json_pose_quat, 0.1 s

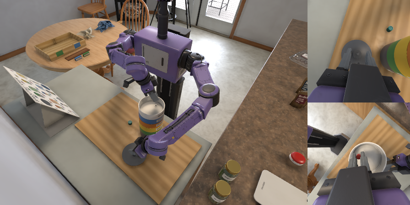R 427 207 270, -28 29 -91, 71 70 0, 14. L 625 229 91, 0 -62 -79, -100 0 0, 44. Base. Camera 930 533 878, -57 -38 -73, -57 82 2
{"right": {"position": [0.427, 0.207, 0.270], "rotation": [0.190, -0.377, -0.903, -0.080], "gripper": 0.014}, "left": {"position": [0.625, 0.229, 0.091], "rotation": [0.231, 0.667, -0.670, 0.230], "gripper": 0.044}, "base": [0.000, 0.000, 0.000]}

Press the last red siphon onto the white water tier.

{"right": {"position": [0.426, 0.208, 0.258], "gripper": 0.000}, "left": {"position": [0.626, 0.228, 0.079]}}
